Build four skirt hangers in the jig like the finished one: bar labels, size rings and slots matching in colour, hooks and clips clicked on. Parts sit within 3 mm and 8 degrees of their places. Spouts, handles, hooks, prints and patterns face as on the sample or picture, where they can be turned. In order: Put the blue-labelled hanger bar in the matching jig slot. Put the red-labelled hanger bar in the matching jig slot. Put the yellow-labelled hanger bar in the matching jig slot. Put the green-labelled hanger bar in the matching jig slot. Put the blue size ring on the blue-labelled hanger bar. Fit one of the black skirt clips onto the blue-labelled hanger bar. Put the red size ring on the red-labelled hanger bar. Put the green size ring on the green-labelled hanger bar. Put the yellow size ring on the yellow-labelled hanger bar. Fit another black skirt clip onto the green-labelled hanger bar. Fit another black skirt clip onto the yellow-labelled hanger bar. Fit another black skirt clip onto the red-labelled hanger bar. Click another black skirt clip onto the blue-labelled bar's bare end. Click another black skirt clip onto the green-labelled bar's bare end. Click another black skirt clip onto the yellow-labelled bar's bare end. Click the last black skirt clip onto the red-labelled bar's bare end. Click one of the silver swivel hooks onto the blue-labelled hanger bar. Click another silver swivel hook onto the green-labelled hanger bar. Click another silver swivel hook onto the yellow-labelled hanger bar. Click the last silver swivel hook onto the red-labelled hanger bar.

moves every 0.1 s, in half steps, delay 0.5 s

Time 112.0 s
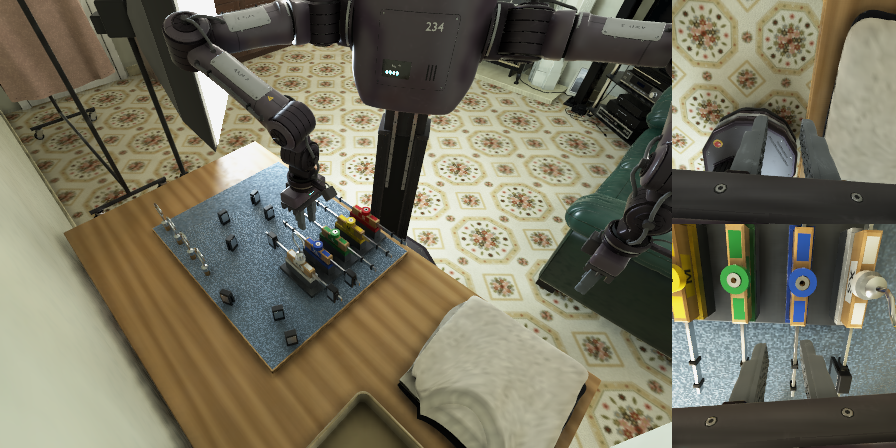C546 R479666407501600500439500420028e424568448 L631656356500600500429500430028e665560415

R428518434498486500500
R433520431500488500500
R439520430500490502500
R448520436500490502500
R460520447500492500500
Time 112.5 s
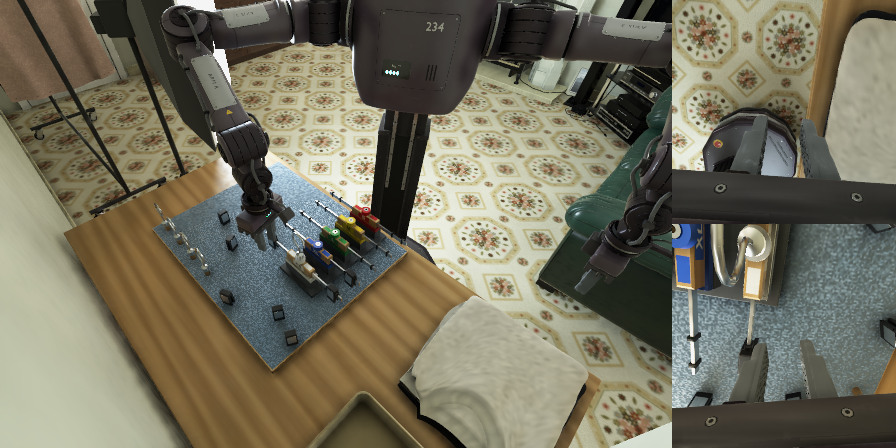C546 R456670392500600500450501414028e423566449 L631656356500600500429500430028e665560415

R475518464498494500500
R485514483
R493506496
R498500502
hold
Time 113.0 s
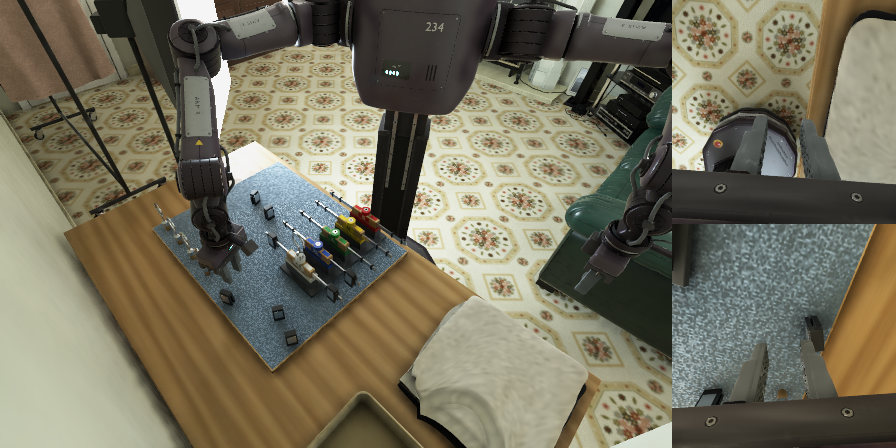C546 R437676371501600501461501408028e433570434 L631656356500600500429500430028e665560416

hold
hold
hold
R501500504
hold
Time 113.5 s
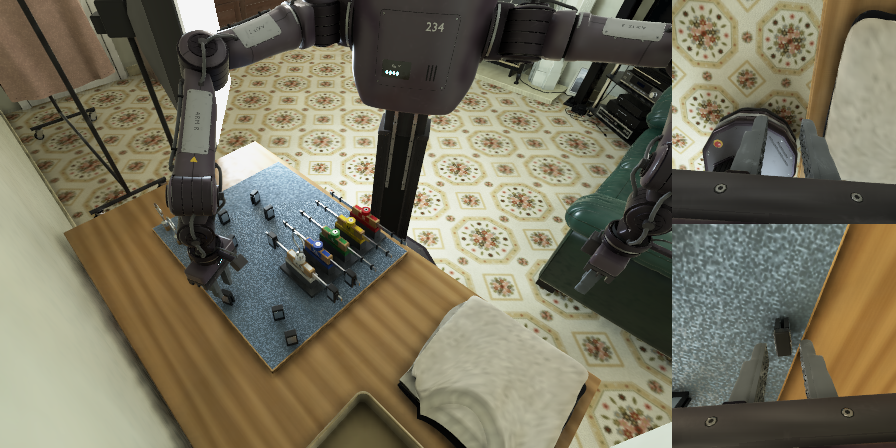C546 R434679367501600500462500407028e435572432 L631656356500600500429500430028e665560416

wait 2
R499508504500498500500
R499520504
R501528504500498502500
R500532502
R500526502
R500516502
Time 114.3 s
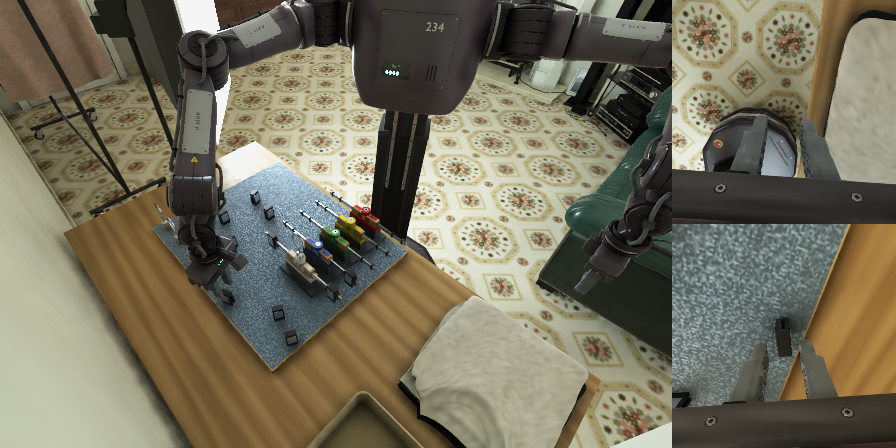C546 R434679367501600500463500407028e435572432 L631656356500600500429500430028e665560416

R502506502
hold
hold
R498498502500500500472
hold
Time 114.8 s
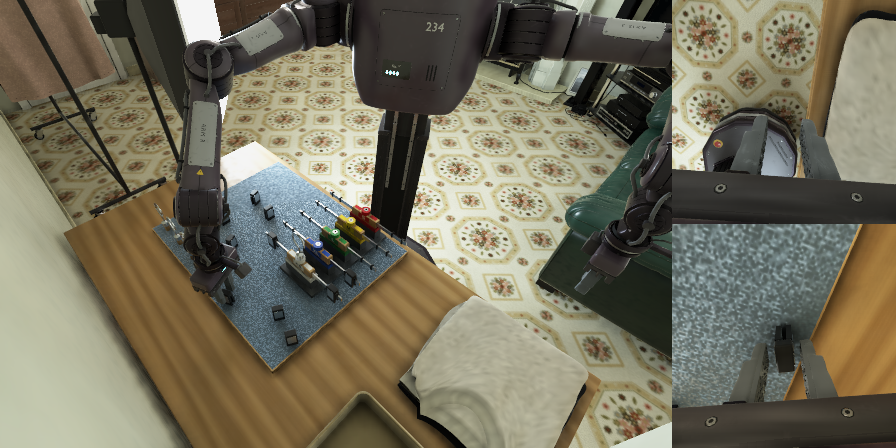C546 R434686367500600500464500407028e436576430 L631656356500600500429500430028e665560416

hold
hold
hold
hold
hold
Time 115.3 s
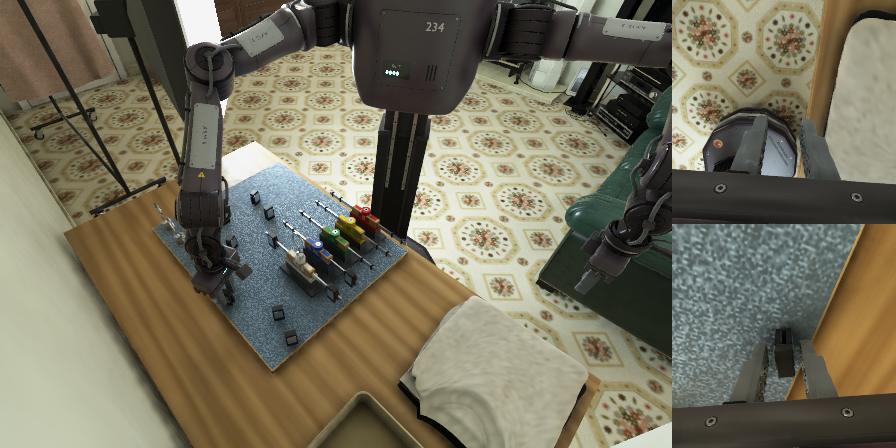C546 R434687367500600500464500407028e437577430 L631656356500600500429500430028e665560416

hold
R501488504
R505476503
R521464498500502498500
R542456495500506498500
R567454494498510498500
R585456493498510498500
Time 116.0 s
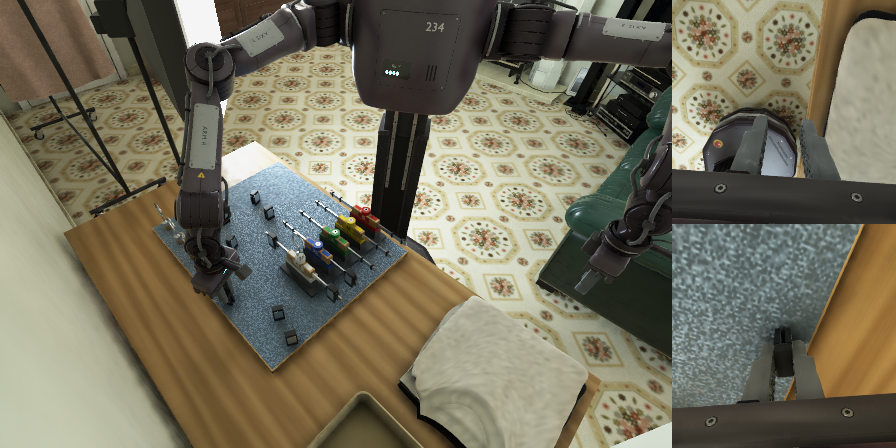C546 R434687367500600500464500407014e436576431 L631656356500600500429500430028e665560416

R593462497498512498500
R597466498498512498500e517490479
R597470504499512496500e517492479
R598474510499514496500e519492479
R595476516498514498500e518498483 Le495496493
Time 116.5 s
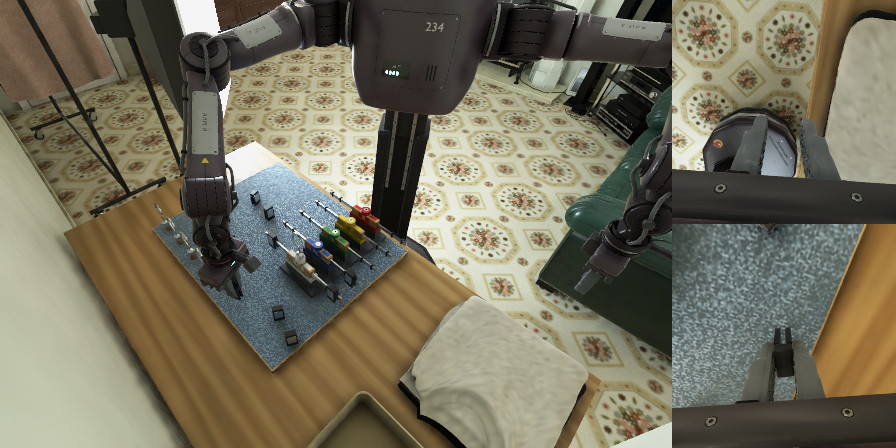C546 R446677365501600499459500409015e435571431 L631656356500600500429500430028e665560416

R596478520498514498500
R594482528499514496500
R593484532499512496500
R592488538498512498500
R589490541498514498500
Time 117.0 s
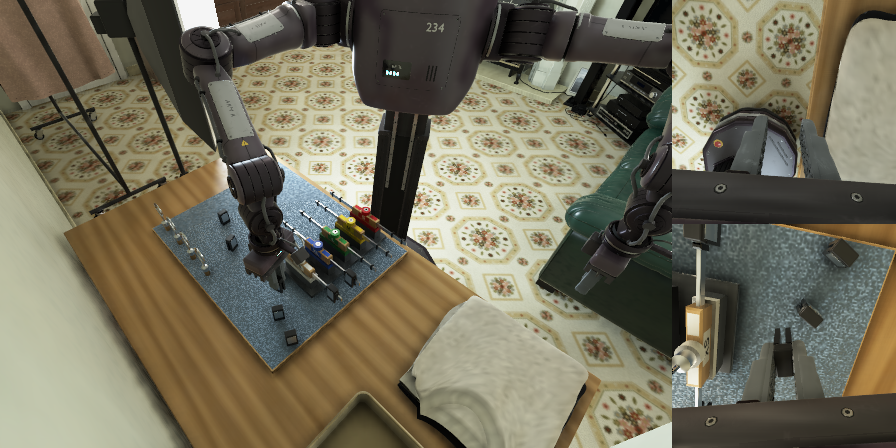C546 R473668366503600498448500415014e439568427 L631656356500600500429500430028e665559415

R588496547497514495500
R583502550497512495500
R570510547498510498500
R553516540500510498500
R533520527
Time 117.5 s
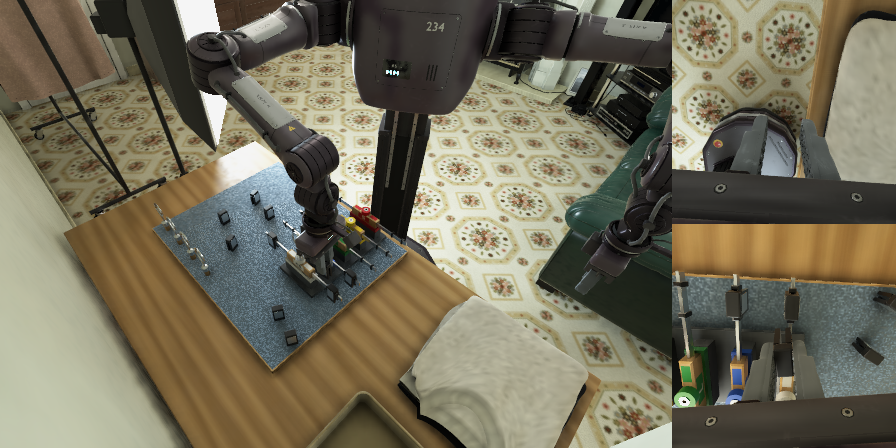C546 R500664374505600496437500422014e444570422 L631656356500600500429500430028e665560416

R514518513498502500500
R503510507
R499502504
hold
hold
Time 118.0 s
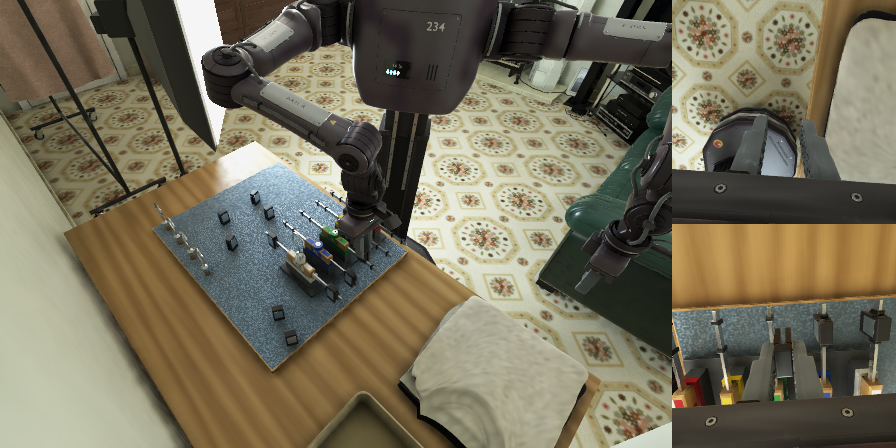C546 R519666386507600494429501429014e450576418 L631656356500600500429500430028e665560415

hold
hold
R498498502
hold
R498498502
hold
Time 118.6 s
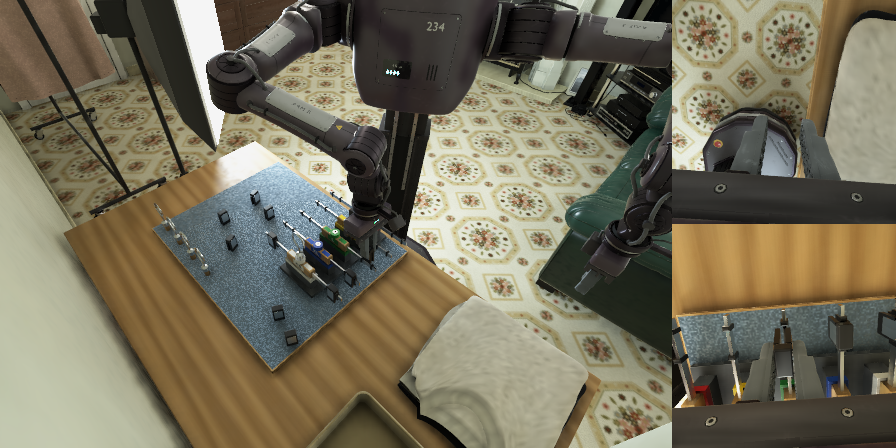C546 R520668386507599493429500430014e451577418 L631656356500600500429500430028e665560415

hold
R498504502
R498508502
R500508502
R499504504
R497502505
R494502507
R495502505504500503500
R500502502507500508500
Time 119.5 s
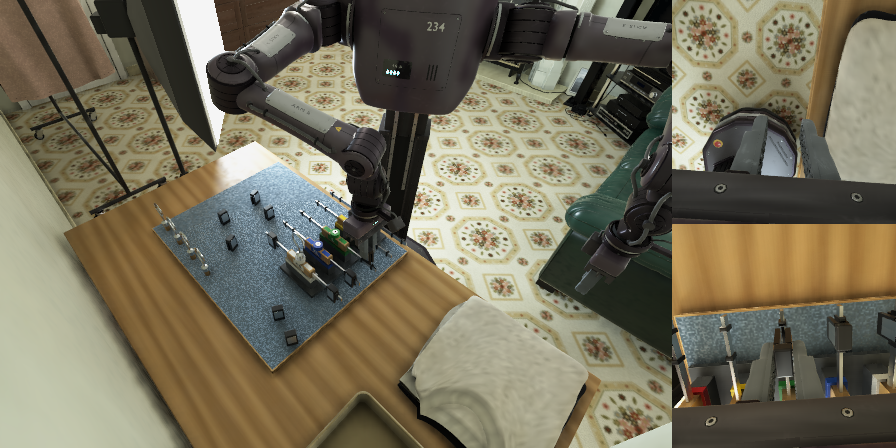C546 R520670386507599493429500430014e451577418 L631656356500600500429500430028e665560415

R500506500508500510500
R500508498507500508500
R500504500504500503500
hold
hold
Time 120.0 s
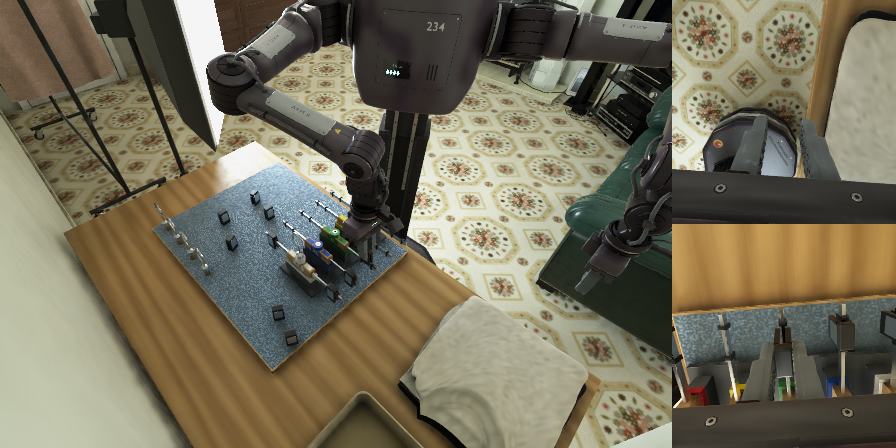C546 R520671387506600494429500429014e451577418 L631656356500600500429500430028e665560415

R500498502
R500500502
R500510502502500502500
R500520502
R500524502
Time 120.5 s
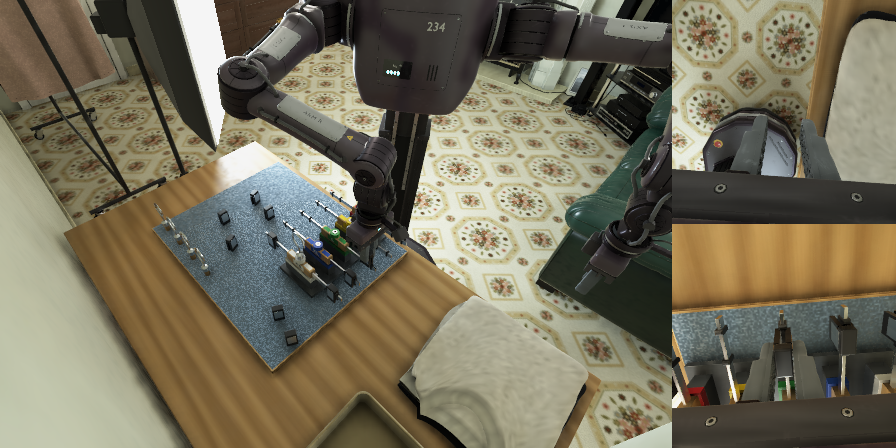C546 R520672386501600499429500429014e456578415 L631656356500600500429500430028e665560415

R500526502500500500500
R500518502
R498508502500500500512
hold
R499500504
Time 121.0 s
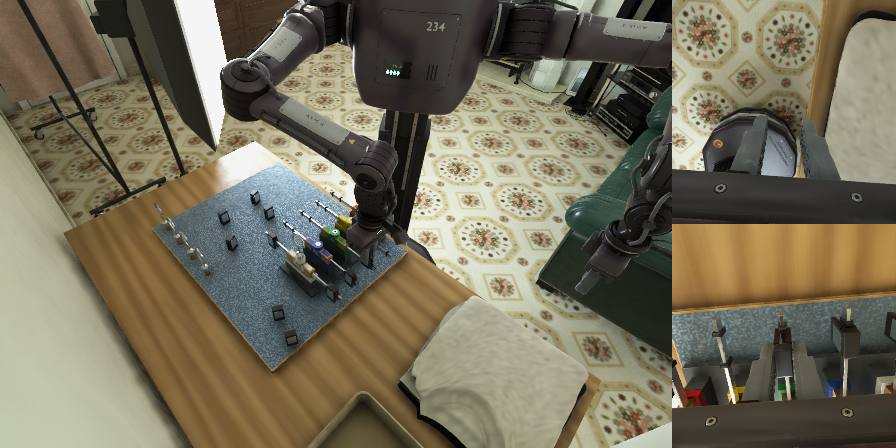C546 R520675386500600500429500429014e458580415 L631656356500600500429500430028e665560415

hold
hold
hold
hold
hold
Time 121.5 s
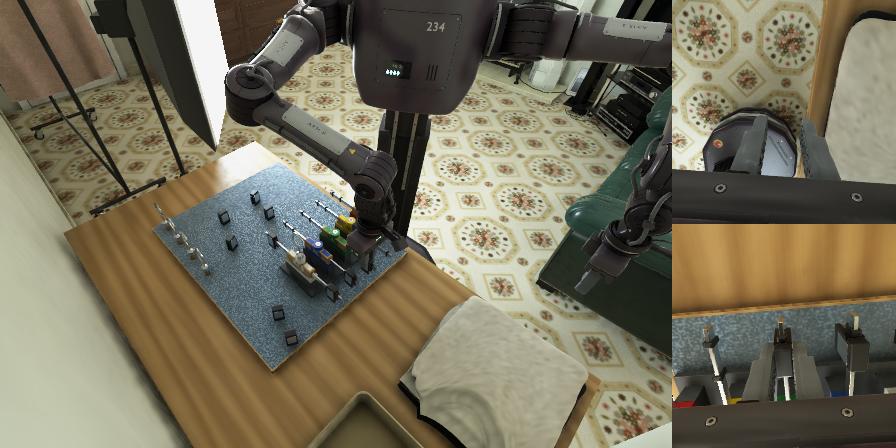C546 R520679386500600500429500429014e459581415 L631656356500600500429500430028e665560415

R498488502
R498472502500500500503
R496448499500504500500e497464495
R493430494500510500500e495434493
R482428486500520500500e497424493
R474438480500532500500e496430501 Le495500493
R472454476500536500500e495448503
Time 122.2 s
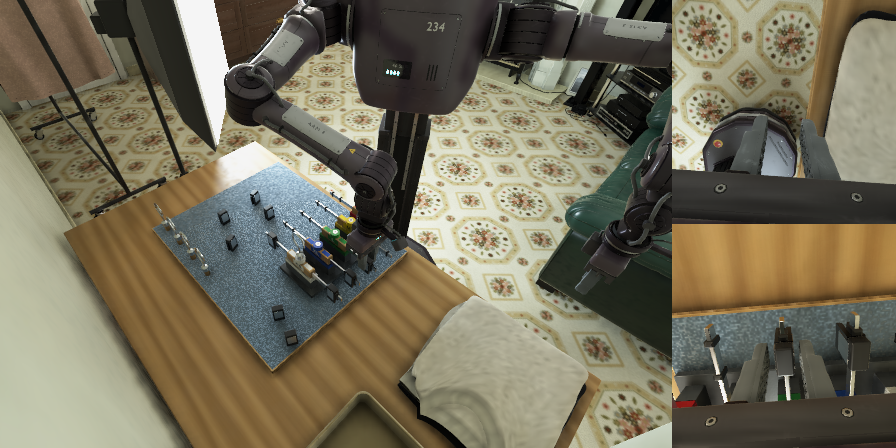C546 R520677386500600500429500429026e458580415 L631656356500600500429500430028e665560415

R471472473500536500500e497462504
R471484473500538500500e497472504
R471488473500538500500e495488503
R471494473500536500500e493502503
R471498473500536500500e496510501
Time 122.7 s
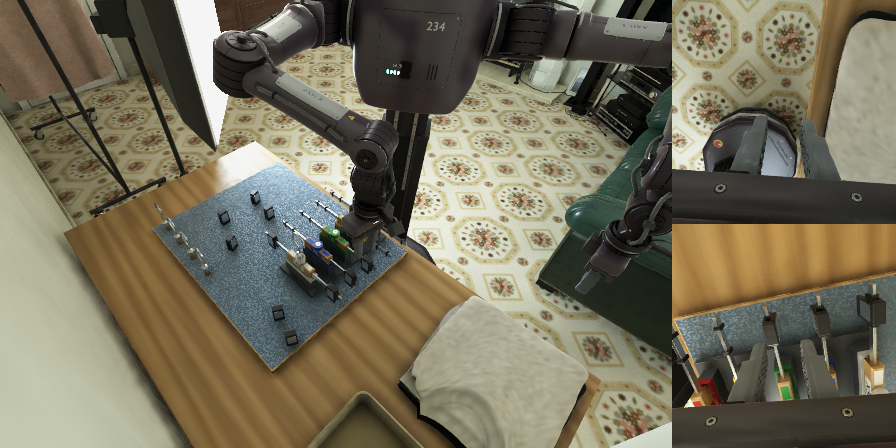C546 R516660382500600500417500444029e456562415 L631656356500600500429500430028e665560415

R470502475500536500500e496510501
R470504475500536500500e502508498
R471506473500536500500
R473506474498536500500
R470508475498538500500
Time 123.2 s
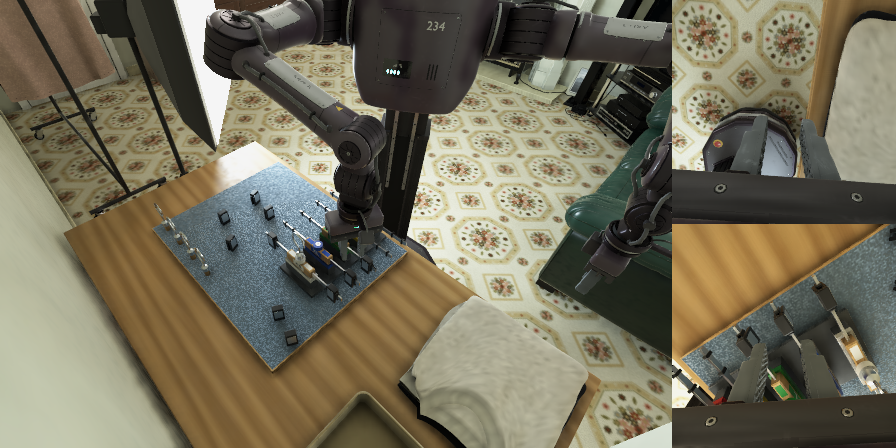C546 R508657374500600500403500477029e454559416 L631656356500600500429500430028e665560415

R470512475500538500500
R471512473500536500500
R473512474500536502500
R472514476500536502500
R470516475498536500500
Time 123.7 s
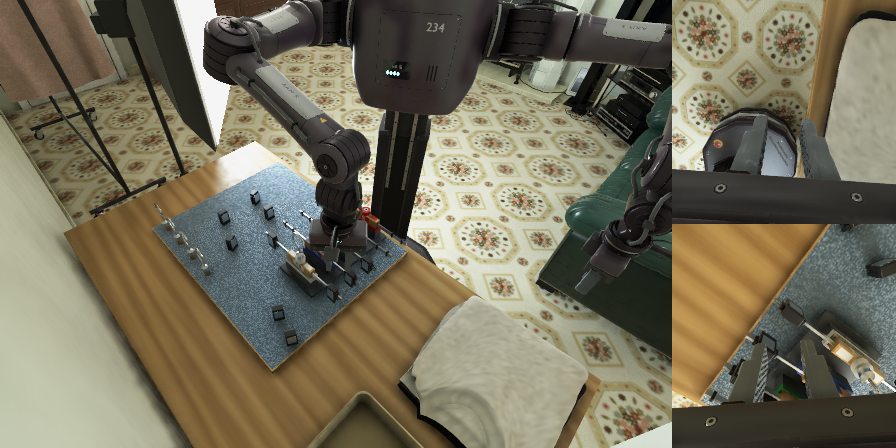C546 R501658366500600500401500513029e453562416 L631656356500600500429500430028e665560416

R470516475498536500500
R470518475500536500500
R471520473500536500500
R471520473498536500500
R472520476498536500500
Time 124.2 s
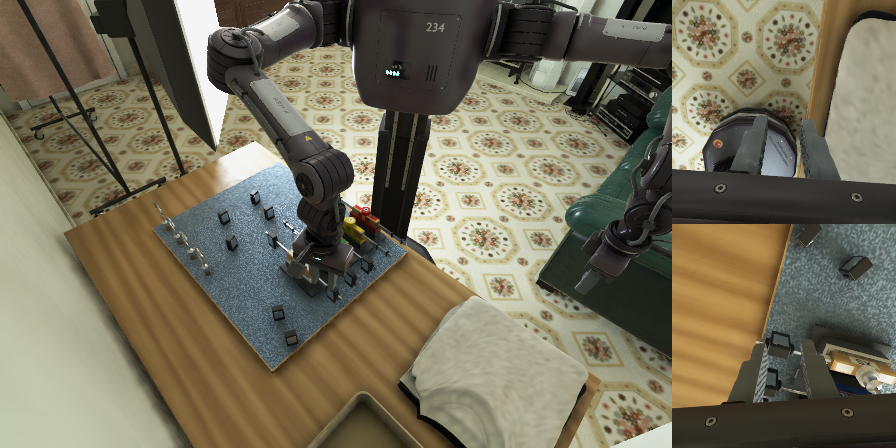C546 R493662358500600500412499547029e454567415 L631656356500600500429500430028e665560416

R472522476500536500500
R470524475500538500500
R472526476498536502500
R474526478498532502500
R477524481500528500500
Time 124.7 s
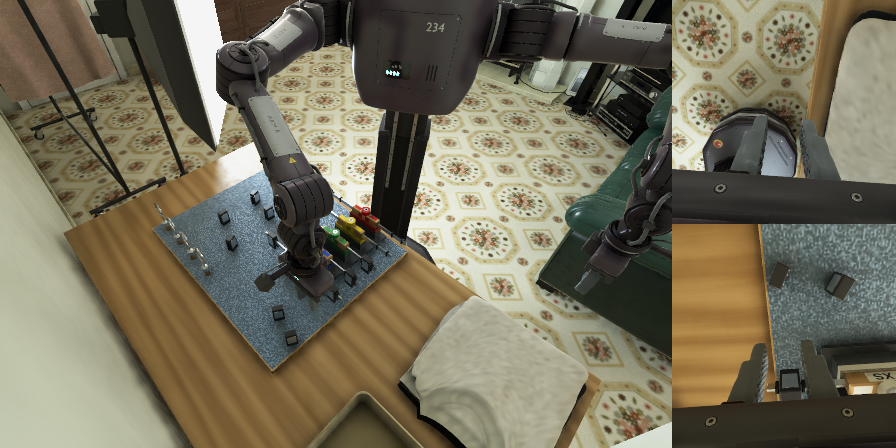C546 R485668350500600500434500575029e458572414 L631656356500600500429500430028e665560416

R486520489500520500500
R493514496498510500500
R494508501498504500500
hold
hold
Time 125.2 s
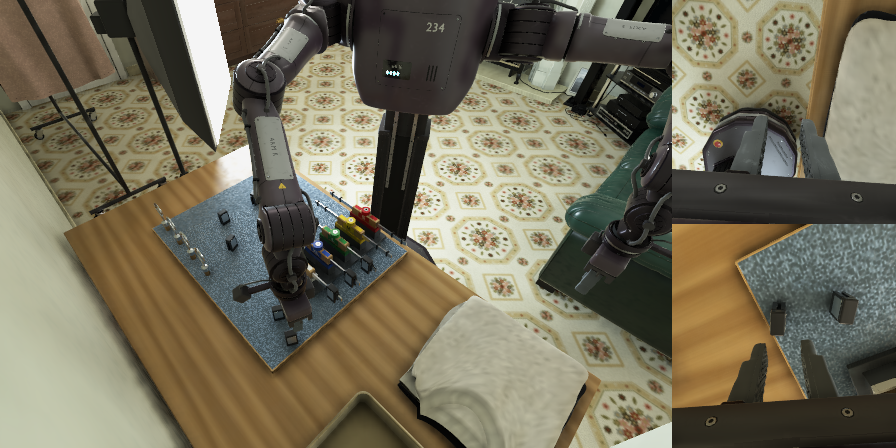C546 R477676342500600500462500593029e468579410 L631656356500600500429500430028e665560416

hold
hold
hold
R500498510
hold
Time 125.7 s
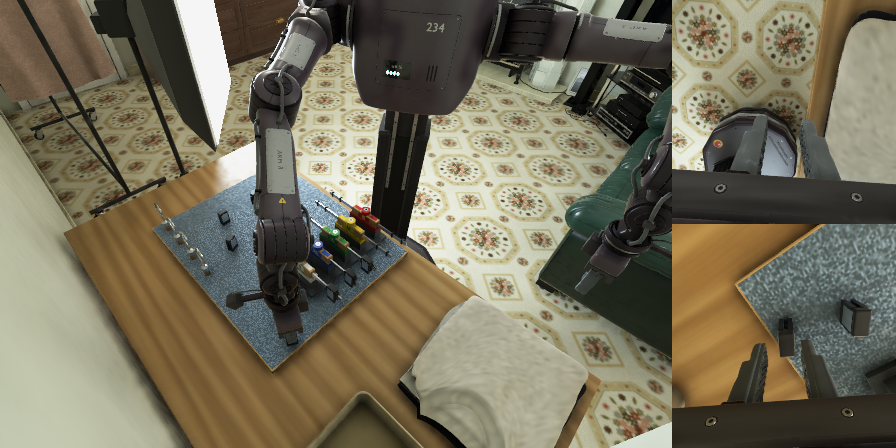C546 R476679340500600500469500595029e471582410 L631656356500600500429500430028e665560416

R498498508
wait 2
R499508506
R499518506500502500500
R499528506
R499532504
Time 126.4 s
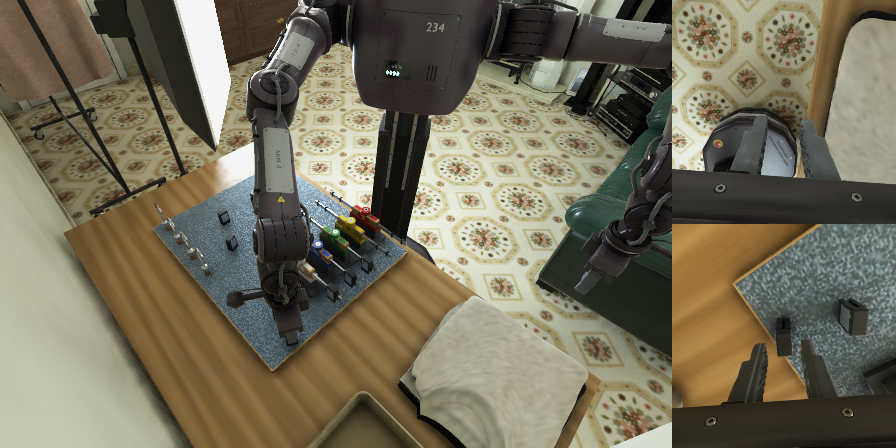C546 R476679341500600500469500595029e470581410 L631656356500600500429500430028e665560416

R501526506
R499514506
hold
R500498508
hold
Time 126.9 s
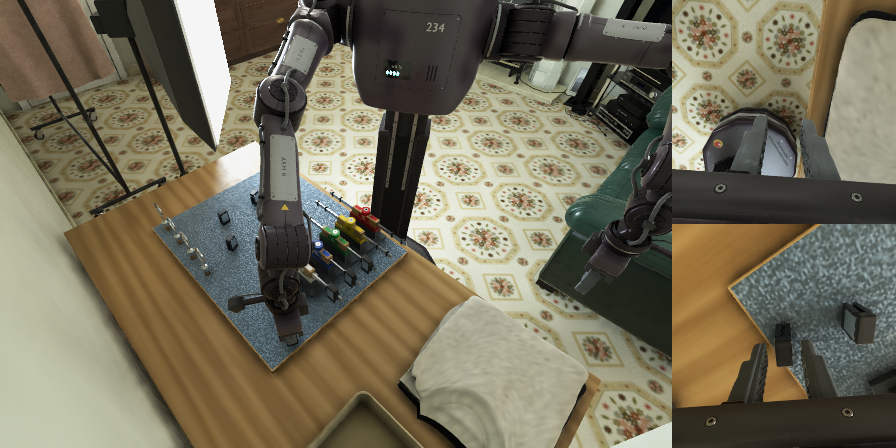C546 R476684341500600500470500595029e473584410 L631656356500600500429500430028e665560416

R498496508500500500471
hold
hold
hold
hold
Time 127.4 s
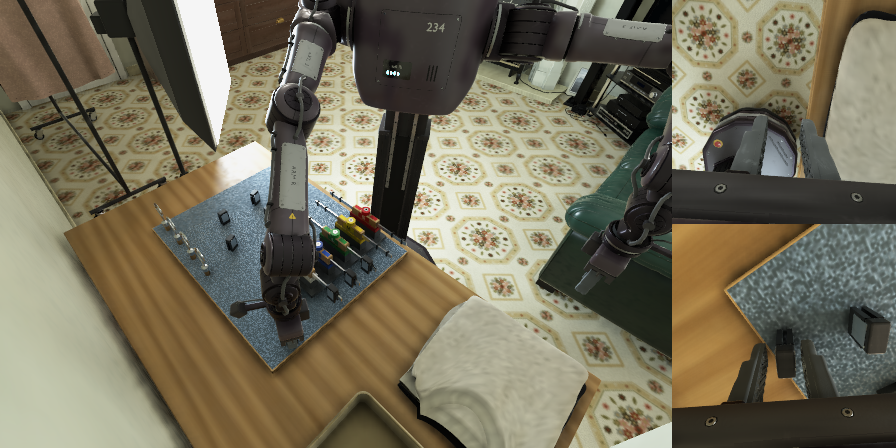C546 R476687341500600500470500595029e479588410 L631656356500600500429500430028e665560416

hold
hold
hold
hold
hold
